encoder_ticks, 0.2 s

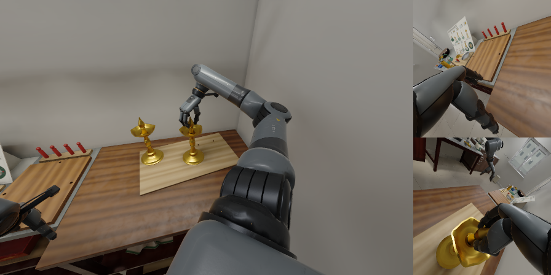R joints -18 88 32 81 122 -93 -70, 407 -582 252, 0 0 -100, 49 87 0, 28, tips 17 24 123, 25 68 125, 6 68 125, -13 40 66. L joints 83 40 -75 87 -124 71 -110, 606 -19 159, 0 0 -100, -100 0 0, 96, tips 17 13 122, 29 -106 123, 6 -107 125, -18 -107 121. Torso joints 712. Base. Head -65 38. Camera 87 -79 620, 33 -72 -61, -91 -42 0
1844,3048,2413,2972,3435,989,1251,28,17,24,123,25,68,125,6,68,125,-13,40,66,2987,2506,1193,3041,633,2856,799,96,17,13,122,29,-106,123,6,-107,125,-18,-107,121,712,0,0,2048,1308,2477

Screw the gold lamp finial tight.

1950,3079,2298,2912,3469,917,1133,22,17,27,123,25,66,125,6,66,125,-13,41,66,2988,2507,1193,3044,633,2857,800,96,17,13,122,29,-106,123,6,-107,125,-18,-107,121,712,0,0,2048,1308,2477
